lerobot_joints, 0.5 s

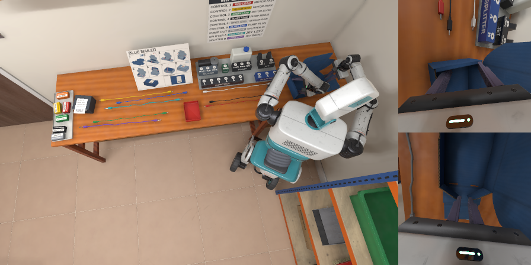R joints 88 8 -87 40 -93 85 -97, 646 -110 869, 9 6 -99, 78 62 11, 21. L joints 106 1 -119 93 -100 89 50, 499 86 860, 40 46 -80, 52 61 60, 81. Torso joints 305. Base. Camera -551 351 2217, 28 14 -95, 44 -90 0
{"right_j1.pos": 88.3, "right_j2.pos": 8.4, "right_j3.pos": -86.7, "right_j4.pos": 40.2, "right_j5.pos": -92.9, "right_j6.pos": 84.6, "right_j7.pos": -96.7, "right_grip.pos": 17, "left_j1.pos": 106.0, "left_j2.pos": 1.1, "left_j3.pos": -119.4, "left_j4.pos": 93.3, "left_j5.pos": -99.8, "left_j6.pos": 88.5, "left_j7.pos": 50.3, "left_grip.pos": 63, "t1.pos": 304.9, "forward.pos": 0.0, "left.pos": 0.0, "turn_left.pos": 0.0}

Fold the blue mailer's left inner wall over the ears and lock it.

{"right_j1.pos": 89.6, "right_j2.pos": 11.1, "right_j3.pos": -85.8, "right_j4.pos": 43.6, "right_j5.pos": -92.3, "right_j6.pos": 84.8, "right_j7.pos": -97.3, "right_grip.pos": 17, "left_j1.pos": 105.5, "left_j2.pos": 1.1, "left_j3.pos": -120.0, "left_j4.pos": 93.6, "left_j5.pos": -100.4, "left_j6.pos": 88.0, "left_j7.pos": 51.3, "left_grip.pos": 61, "t1.pos": 304.1, "forward.pos": 0.0, "left.pos": 0.0, "turn_left.pos": 0.0}
